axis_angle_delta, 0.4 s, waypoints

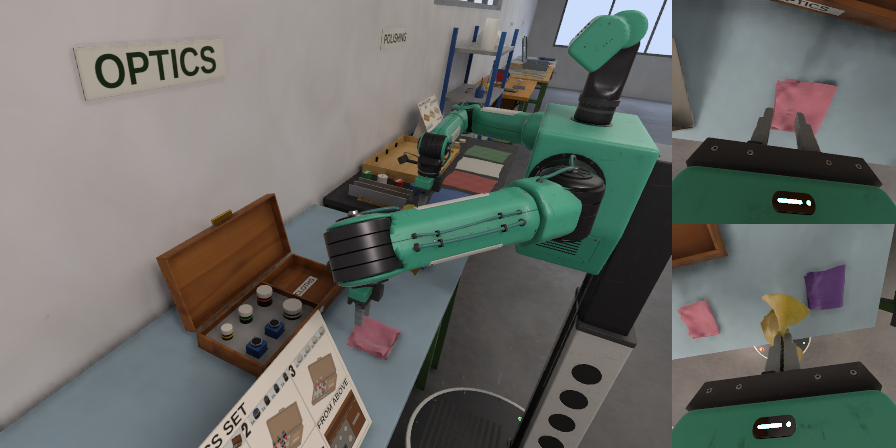R 412 -106 272, 1 0 -100, 0 -100 0, 2. L 434 259 103, -1 -1 -100, 1 -100 1, 33. Base. Camera 154 1039 829, 38 -79 -48, -88 -46 6

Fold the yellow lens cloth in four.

right position: -0.2 0.7 0.0; rotation: 0.17 0.09 0.98 0.2; gripper: 0.0
left position: -0.1 -0.3 0.2; rotation: 0.66 -0.55 -0.51 0.2
base: 0.0 -0.1 0.0
